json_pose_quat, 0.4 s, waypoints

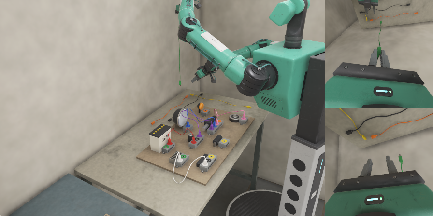R 714 -6 1022, 71 9 -70, -13 99 0, 42. L 741 76 1402, 26 1 -97, -3 100 0, 11. Base. Camera -612 1212 1740, 73 -51 -46, -60 -80 -6
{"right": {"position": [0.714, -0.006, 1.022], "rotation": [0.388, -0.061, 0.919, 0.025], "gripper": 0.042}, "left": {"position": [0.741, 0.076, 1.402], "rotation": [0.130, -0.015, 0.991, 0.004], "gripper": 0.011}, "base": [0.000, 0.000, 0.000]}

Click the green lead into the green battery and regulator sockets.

{"right": {"position": [0.730, 0.062, 1.015], "rotation": [0.319, -0.147, 0.935, 0.049]}, "left": {"position": [0.740, 0.077, 1.402], "gripper": 0.000}}
